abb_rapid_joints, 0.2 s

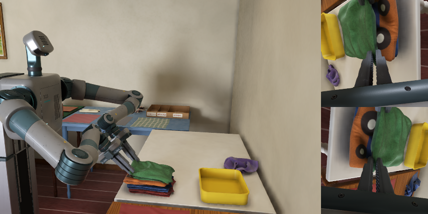R joints 68 31 -95 136 -158 93 10, 536 -60 886, 65 16 -74, 75 0 66, 7. L joints 78 30 -107 136 24 -88 20, 536 64 885, 66 -16 -74, -75 -1 -66, 7. Torso joints 711. Base. Camera 797 -1230 1472, -10 97 -22, 99 11 2
T_ROB_R: MoveAbsJ [67.6,31.2,-94.9,136.2,-157.7,93.0,9.5], vmax, fine, tool0;
T_ROB_R: g_MoveTo 7.2;
T_ROB_L: MoveAbsJ [78.2,29.9,-107.2,136.4,23.6,-88.5,20.3], vmax, fine, tool0;
T_ROB_L: g_MoveTo 7.5;
Set_torso [711.0];
Set_base [0.0,0.0,0.0];

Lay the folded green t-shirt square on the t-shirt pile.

T_ROB_R: MoveAbsJ [66.9,31.1,-95.5,136.6,-159.1,93.5,9.8], vmax, fine, tool0;
T_ROB_R: g_MoveTo 4.6;
T_ROB_L: MoveAbsJ [77.3,29.7,-107.8,136.8,22.2,-89.2,20.7], vmax, fine, tool0;
T_ROB_L: g_MoveTo 4.6;
Set_base [0.0,0.1,0.0];
